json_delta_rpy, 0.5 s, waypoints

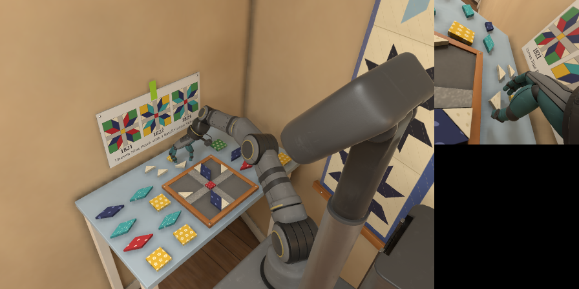R 627 -91 859, -1 0 -100, 61 79 0, 45, tips 12 10 105, 18 68 106, 3 68 105. Base. Camera -133 481 1691, 55 -55 -63, -70 -71 1

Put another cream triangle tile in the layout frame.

{"arm": {"position": {"x": 0.5, "y": 9.4, "z": -23.6}, "rotation": {"roll": -0.2, "pitch": -0.9, "yaw": -0.7}, "thumb": {"thumb_x": -0.1, "thumb_y": 0.2, "thumb_z": 0.0}, "index": {"index_x": 0.0, "index_y": 0.2, "index_z": 0.0}, "middle": {"middle_x": 0.0, "middle_y": 0.1, "middle_z": 0.0}}, "base": {"forward": -0.2, "left": 0.1, "turn_left": 0.0}}
